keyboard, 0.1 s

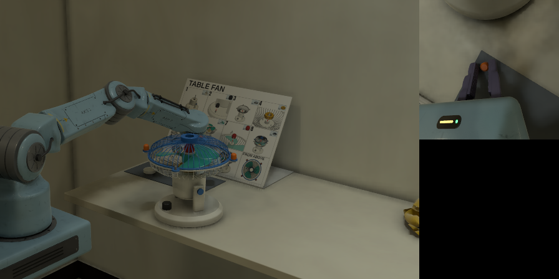R -30 716 1793, 5 82 -57, -100 0 -8, 20. Camera 735, 1 30 95, 100 -2 0

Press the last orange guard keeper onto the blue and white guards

> w1 x20
